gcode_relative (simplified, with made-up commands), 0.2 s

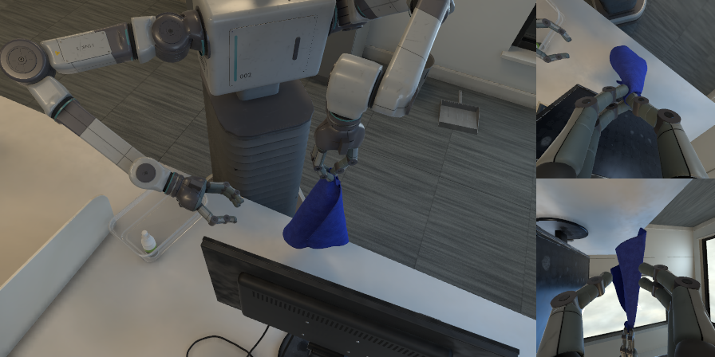R 449 -216 201, 46 79 -40, -87 50 0, 36, tips 0 -27 145, 12 26 146, -12 26 146. L 559 -34 422, 0 0 -100, 24 97 0, 0, tips 0 8 146, 12 -4 148, -12 0 146. Camera 1004 -353 1080, -56 23 -79, 33 94 4

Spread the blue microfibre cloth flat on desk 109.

T2 G91 G1 X-0.1 Y0.4 Z0.2 A0.0 B0.1 C-13.9 S0.0
